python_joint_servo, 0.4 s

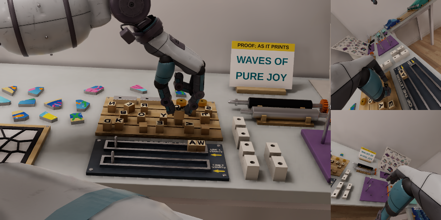R joints 128 63 -62 101 -105 89 -146, 773 -385 313, 0 0 -100, 100 0 0, 119, tips 21 -14 152, 30 130 154, 6 130 155. L joints 118 33 -76 86 90 -62 -13, 849 5 81, 2 1 -100, -44 90 0, 6, tips 22 -41 152, 24 -78 154, 9 -55 79. Torso joints 281. Camera 26 -273 502, 84 32 -45, 37 -93 5
right.servo_j([2.241, 1.103, -1.079, 1.761, -1.838, 1.560, -2.549])
right.gripper.move(0.119)
right.move_thumb(0.021, -0.014, 0.152)
right.move_index(0.030, 0.130, 0.154)
right.move_middle(0.006, 0.130, 0.155)
left.servo_j([2.067, 0.569, -1.335, 1.502, 1.570, -1.090, -0.235])
left.gripper.move(0.006)
left.move_thumb(0.022, -0.041, 0.152)
left.move_index(0.024, -0.078, 0.154)
left.move_middle(0.009, -0.055, 0.079)
torso.move(0.281)

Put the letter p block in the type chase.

left.servo_j([2.037, 0.412, -1.258, 1.297, 1.911, -1.425, -1.045])
left.gripper.move(0.000)
left.move_thumb(0.023, -0.050, 0.150)
left.move_index(0.025, -0.069, 0.152)
